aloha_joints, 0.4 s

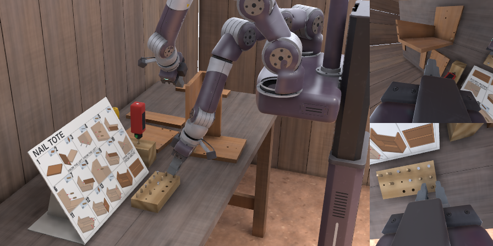R joints -62 82 -1 74 118 -25 -61, 377 223 826, 43 0 -91, -1 -100 0, 23. L joints 8 30 11 116 60 48 120, 411 93 1074, 1 -65 -76, 2 76 -65, 0. Torso joints 823. Base. Camera -181 1560 1663, 33 -85 -42, -93 -36 0
[0.135, 0.531, 0.190, 2.017, 1.054, 0.833, 2.092, 0.00, -1.076, 1.433, -0.022, 1.292, 2.060, -0.438, -1.062, 0.24, 0.823, 0.000, 0.000, 0.000]

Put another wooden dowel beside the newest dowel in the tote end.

[0.135, 0.531, 0.190, 2.017, 1.054, 0.833, 2.091, 0.00, -1.076, 1.480, -0.021, 1.248, 2.051, -0.436, -1.053, 0.24, 0.823, 0.000, 0.000, 0.000]
